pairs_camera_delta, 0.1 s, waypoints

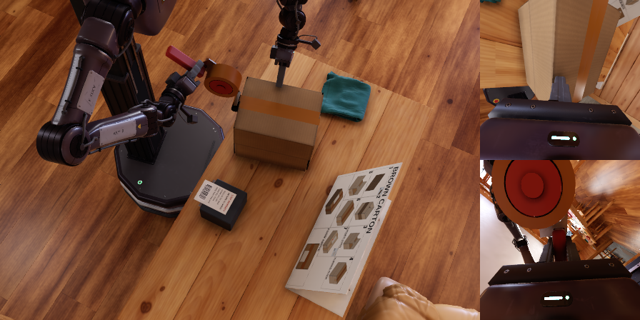R -131 -282 1573, 43 -74 52, -61 19 77, 22. L 127 -247 1670, -15 86 49, -20 46 -87, 0. Base. Camera 1624, 0 -42 -91

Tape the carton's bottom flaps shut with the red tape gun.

R: position x=+4 y=+6 z=+11 rotation rx=-0.9 ry=+2.8 rz=-0.7 grip=-10 | L: position x=-2 y=+1 z=+6 rotation rx=+0.7 ry=-0.3 rz=+0.4 grip=+4 | base forward=+0 left=+0 turn_left=+0.0
